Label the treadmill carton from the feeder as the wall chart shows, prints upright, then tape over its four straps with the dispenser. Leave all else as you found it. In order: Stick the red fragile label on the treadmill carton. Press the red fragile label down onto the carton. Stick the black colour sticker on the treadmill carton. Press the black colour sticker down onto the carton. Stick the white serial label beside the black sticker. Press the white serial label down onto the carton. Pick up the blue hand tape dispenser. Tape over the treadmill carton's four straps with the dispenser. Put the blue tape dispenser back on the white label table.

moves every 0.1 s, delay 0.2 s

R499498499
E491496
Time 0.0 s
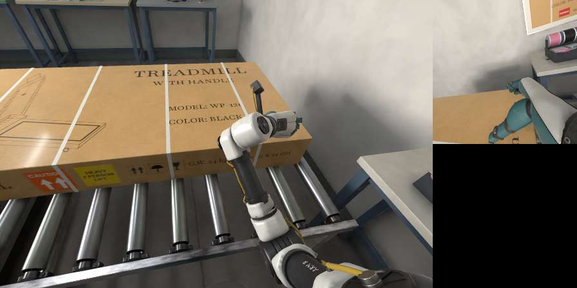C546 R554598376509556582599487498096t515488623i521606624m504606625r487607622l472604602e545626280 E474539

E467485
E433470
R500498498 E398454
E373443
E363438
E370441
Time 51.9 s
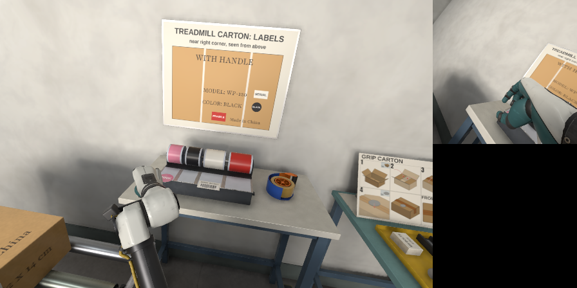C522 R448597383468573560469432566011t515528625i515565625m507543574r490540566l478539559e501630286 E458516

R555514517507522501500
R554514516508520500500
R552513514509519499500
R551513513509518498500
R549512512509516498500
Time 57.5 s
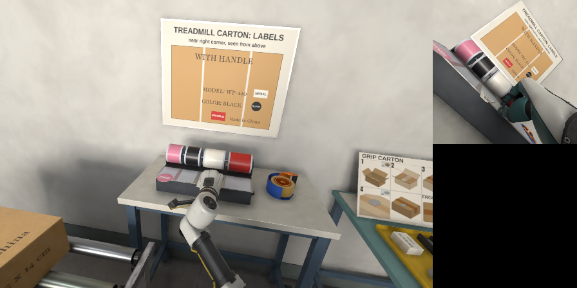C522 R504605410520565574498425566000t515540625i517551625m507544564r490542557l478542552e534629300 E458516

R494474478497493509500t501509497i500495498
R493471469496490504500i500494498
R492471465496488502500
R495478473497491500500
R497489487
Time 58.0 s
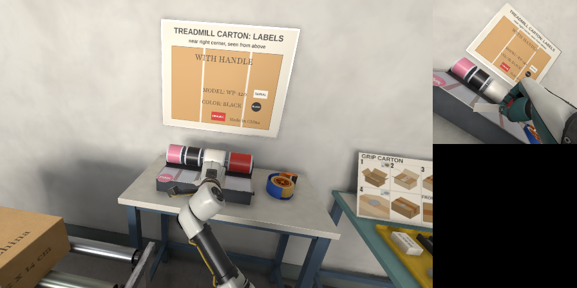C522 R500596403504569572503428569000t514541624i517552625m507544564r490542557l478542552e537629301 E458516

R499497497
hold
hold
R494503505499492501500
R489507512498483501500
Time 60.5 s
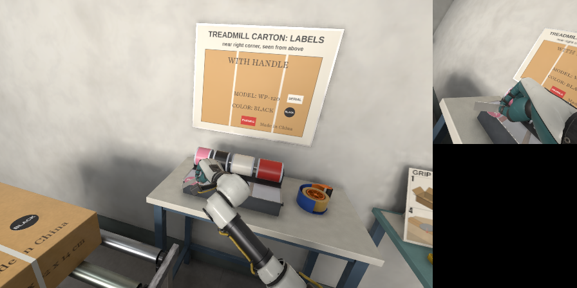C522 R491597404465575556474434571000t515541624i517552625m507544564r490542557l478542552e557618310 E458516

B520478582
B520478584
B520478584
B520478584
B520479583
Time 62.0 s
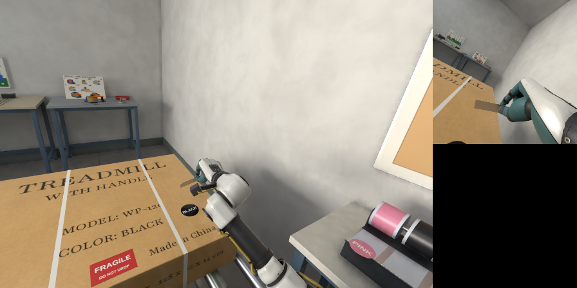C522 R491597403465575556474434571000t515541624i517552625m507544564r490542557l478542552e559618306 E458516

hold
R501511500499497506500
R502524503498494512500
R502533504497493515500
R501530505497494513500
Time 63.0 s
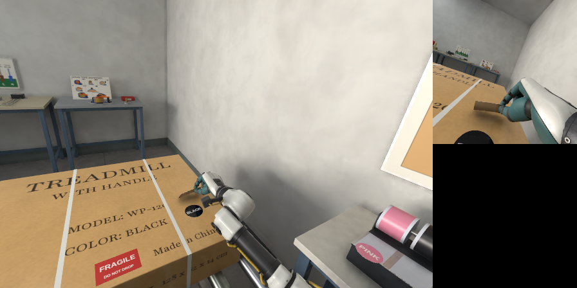C522 R490612406446570546479436573000t515542624i517553625m507544564r490542557l478542552e564620303 E458516

R498504502483500490500
R498500501483500490500
R498499501483500489500
R498498502482500489500
R498498502482500489500
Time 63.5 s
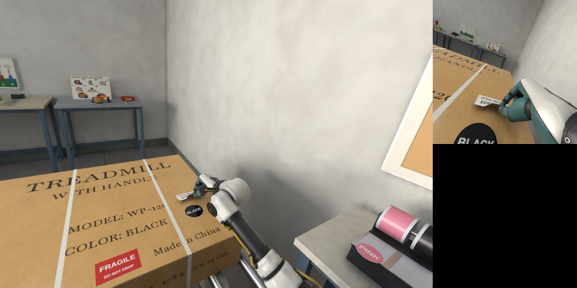C522 R490618407456586527472459587000t515542624i517553625m507544564r490542557l478542552e556617309 E458516

R498498502482500490500
R498498501483500490500
R498498502483500490500
R499498501484500490500
R499500501486500491500
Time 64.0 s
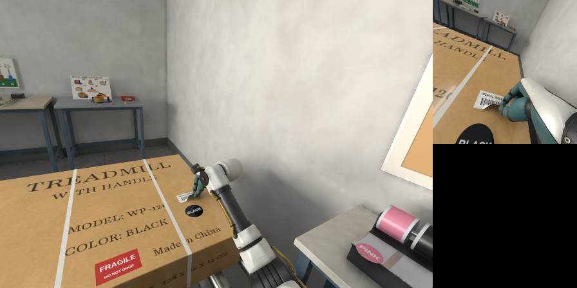C522 R489618407472596497468494594000t515542624i517553625m507544564r490542557l478542552e535608320 E458516

R499502500490500493500t502507498i500496499
R499502498494500496500t501502500i500498500
R499502496t500499500i500501500
R500502495t500497500i500503500
R499502494t500501499i500500499
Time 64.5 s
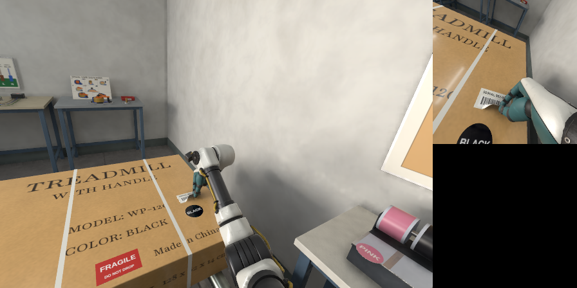C522 R489618408482596480468513594000t515541625i516553626m507544564r490542557l478542552e526601324 E458516

R500502492t501499500i500502500
R501501492t501491500i499509500m500500502r500499502l500499501
R501501493t502485500i499514500m500499505r500499504
Rt502483500i498515500m500500504l501498503
Rt503483500i498515501m500501504l501498504
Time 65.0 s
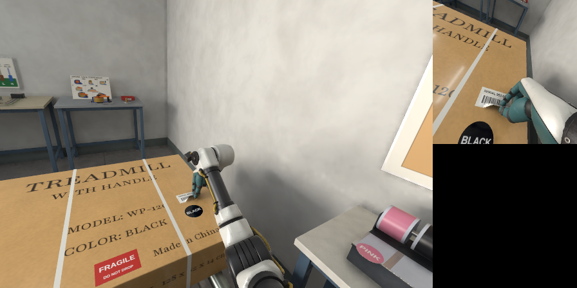C522 R489618406483596480468514594000t513540624i516556625m507545565r490542557l478541552e526602323 E458516

Rt501495500i498513501m499501503r500500502l501499505
Rt500503500i498510501l500500504
Rm500500502r500500502
Ri498508502m500500502r500500502l500500502
hold
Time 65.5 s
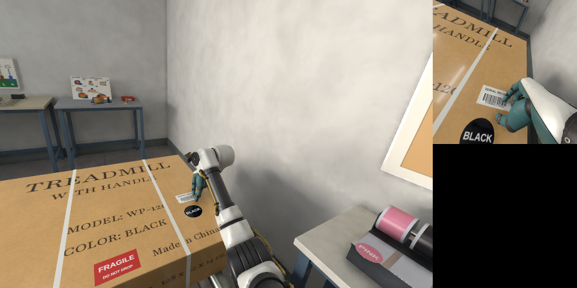C522 R489618406483596479468514594017t516524624i515567624m506545571r490541562l479539558e526602323 E458516

Rm500500501r500500502
Ri498507502m500499501
Rr500499501
Ri499506502m500499501r500499501
Ri499506502m500500501
hold
R500498499504499500500
R500493499510498500500i499505501
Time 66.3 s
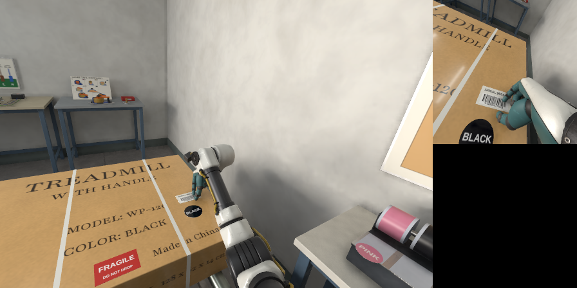C522 R489618406483596480468514594013t516528624i515568626m506543574r490540566l479539560e526602324 E458516

R500491501517497500500i499504501
R500492501522496501500i500497500
R499495501525496501500i501494499
R499497501527495501500
R499498502527495501500i501496499
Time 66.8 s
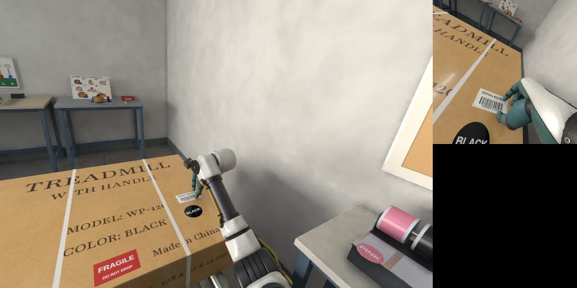C522 R489616407483599501464493593015t516528624i514570627m506544574r490540566l479539560e531608320 E458516

R499500502526495501500
R499504500518497501500
R499508499
R499507500
R498506502
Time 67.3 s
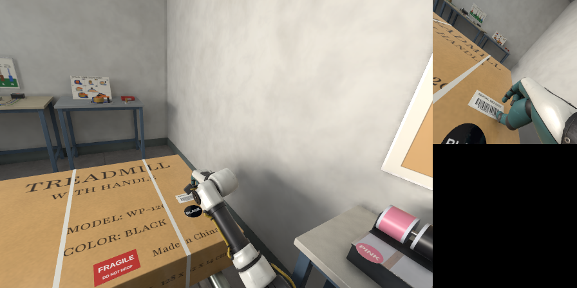C522 R489616410481592536458460581012t516528624i515566626m506544574r490540566l479539560e542619311 E458516

R495505507t499498501
R492504512
R491504515t499496502
R491504515
R493504511t500494502
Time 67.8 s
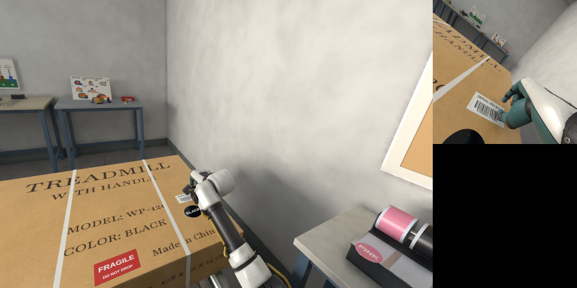C522 R487617413481591536458459581008t515532623i515566626m506544574r490540566l479539560e539619312 E458516

R494503506t500493502
R493498500
R488494495t500493501
R484499491
R484505489
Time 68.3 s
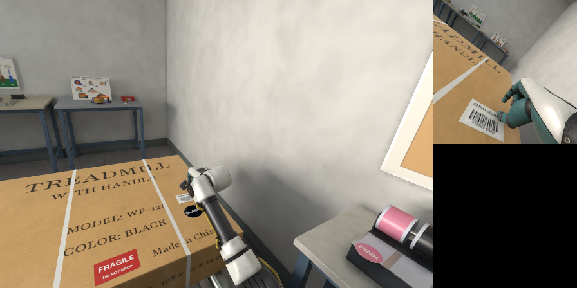C522 R484617417481591536458459581011t514529625i515566626m506544574r490540566l479539560e533616314 E458516

R490508490t501498500
R497507492
R503505491t503495501
R506504487t504493502
R508503484
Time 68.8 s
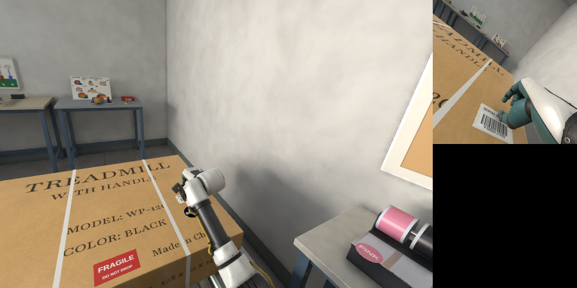C522 R480617413481591537458459581007t513532623i515566626m506544574r490540566l479539560e530619312 E458516

R509503482t502490502
R507503486t501488502
R504502490t500487502
R498497493t499487502
R491492492t499486502
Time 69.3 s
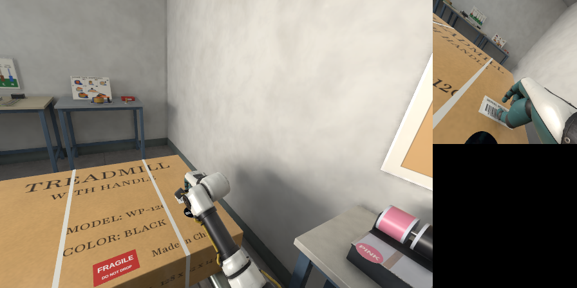C522 R482617408481591537458458581007t517533623i515566626m506544574r490540566l479539560e536622309 E458516

R486497490t498487502
R485506490
R489509493t499497501
R493509499t502497501
R493508506t505497501
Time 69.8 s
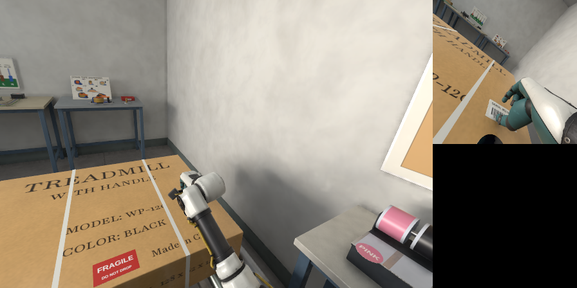C522 R478616404481591537458459581016t512523625i515566626m506544574r490540566l479539560e532623308 E458516

R491508512t506498501
R489508516t506499501
R489508516
R492507512t503498501
R495505507t502497500
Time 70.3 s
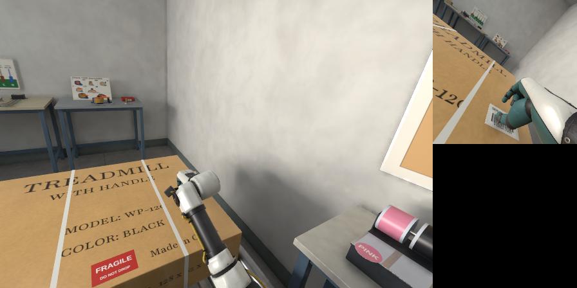C522 R475616409481591536458459581013t516527625i515566626m506544574r490540566l479539560e527622310 E458516

R500490501502501501500t501497500
R505472496505503502500t500497500
R515457488511508504500t499498500
R523453479515512506500t498502500
R529456474518514507500t498503500
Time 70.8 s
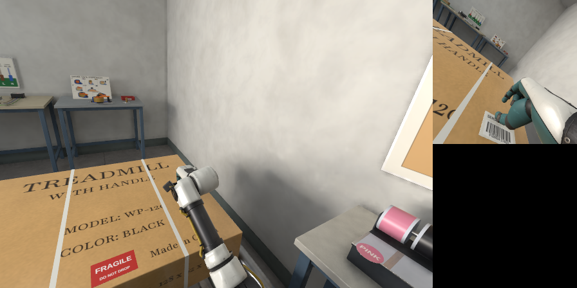C522 R475611410481590540461456581014t518525625i515566626m506544574r490540566l479539560e525619310 E458516

R529459475519514507500
R520471483514510505500
R509486492
hold
hold
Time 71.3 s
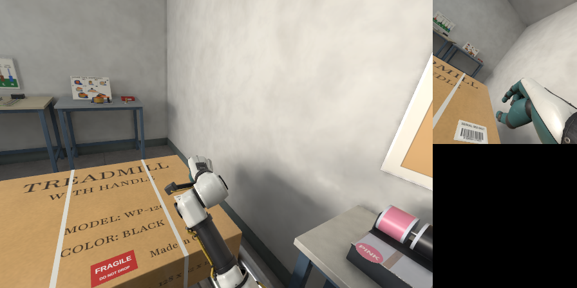C522 R486593402483575564481433572012t516528625i515566626m506544574r490540566l479539560e534626305 E458516

hold
R509484514497503496500t499490500i499510500
R518470530493504492500t499478500i499522500
R525458540489505490500t500468500i500532500
R526459538487503490500t500469498i500528499
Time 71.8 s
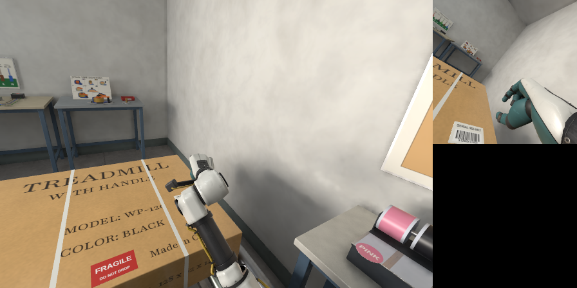C522 R488591405486576563481435574019t515523625i515571626m506544574r490540566l479539560e534625306 E458516

R528458534487502491500i501519497
R530459530487500493500t500491498
R531461525488498495500
R532462522488497496500i500503499
R531464519490496497500
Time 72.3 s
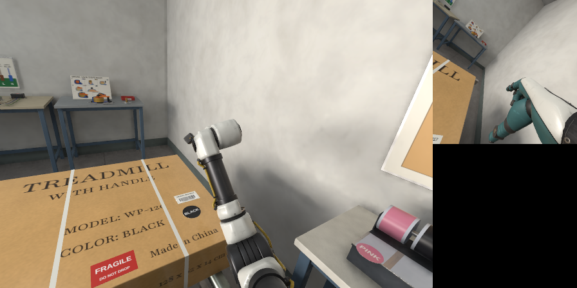C522 R501573421499589546476455586070t515488623i515603625m506544574r490540566l479539560e527600324 E458516

R529468515491496499500
R519479508494497500500
hold
hold
R499498498501500499500
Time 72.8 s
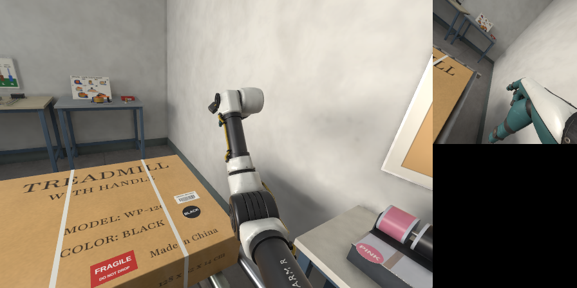C522 R514560428499595532469469590072t515488623i515605624m506544574r490540566l479539560e525574332 E458516

hold
hold
hold
Rt500499500i500502500m500500501
Rt500493497i501509496m499504513r499499505l500500501
Rt500485492i503518490m498525534r498509529l501500515
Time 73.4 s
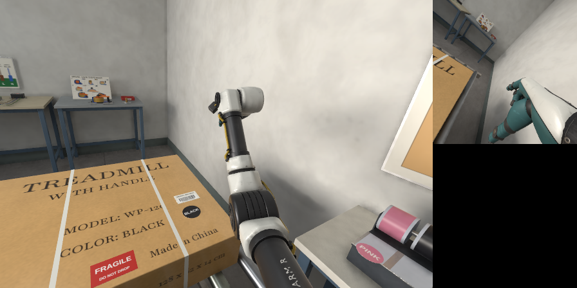C522 R514560428500595532469469590072t515488623i515605624m506544574r490540566l479539560e525574332 E458516

Rt501480486i505518488m497564537r495543547l497520540
Rt501483487i505515488m499578520r498575537l492562538
Rt499490491i503509491m500557501r499575511l489583508
Rt497496496i501505495m501526494l494562488
Rt499498498m500511495l499527483
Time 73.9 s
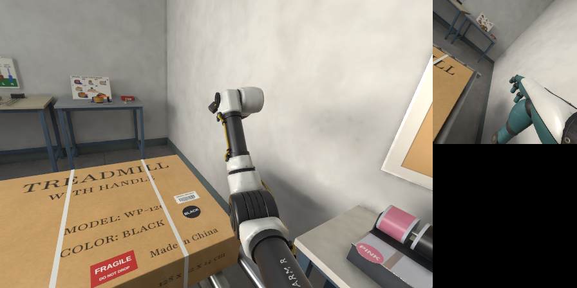C522 R514560428500595532469469590096t516466609i521626610m504613615r486595616l473577606e525574332 E458516

Rt501499499r500511495l500509491
B500500499
B499500493
Rr500501499 B498501484
B496501475
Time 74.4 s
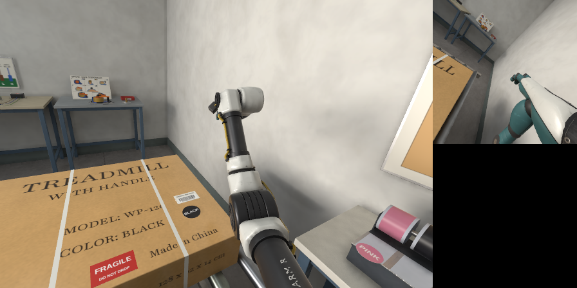C522 R514560428500595532469469590096t515464606i521629607m504630608r487631605l469625584e525574332 E458516

B494501467
R501497497 B493502458
B492503451
B491503443
B490503436
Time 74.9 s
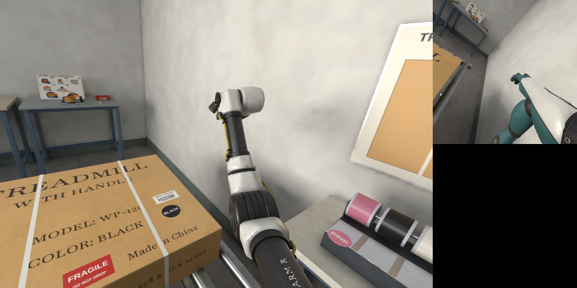C522 R514560428500595532469469590096t516464606i521629607m504631608r487631605l469625584e523574332 E458516

B489504430
B488504426
B488504421
B487504418
B486505415
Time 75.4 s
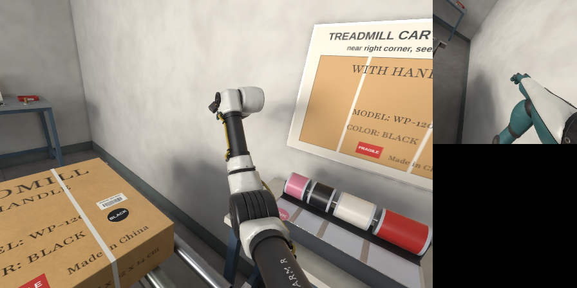C522 R514560428500595532469469590096t516464606i521629607m504631608r487631605l469625584e525574332 E458516

B486505414
B487505412
B487505412
B486505414
B486504415
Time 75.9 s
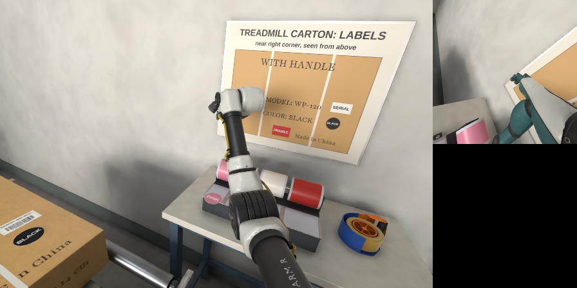C522 R514560428500595532469469590096t516464606i521629607m504631608r487631605l469625584e521574333 E458516

B487504417
B488504422
B489504427
B489504432
B490503438
